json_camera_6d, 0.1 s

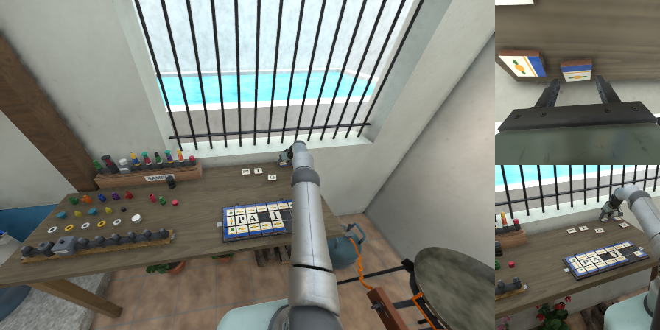R 241 -25 1101, -17 32 93, -96 18 -23, 66. Camera 702, 0 -78 -63
{"arm": {"position": [0.241, -0.025, 1.101], "rotation": [0.237, 0.932, -0.272, -0.957, 0.176, -0.232], "gripper": 0.066}}

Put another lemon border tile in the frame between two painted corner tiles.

{"arm": {"position": [0.241, -0.025, 1.103], "rotation": [0.238, 0.933, -0.269, -0.957, 0.179, -0.227], "gripper": 0.066}}
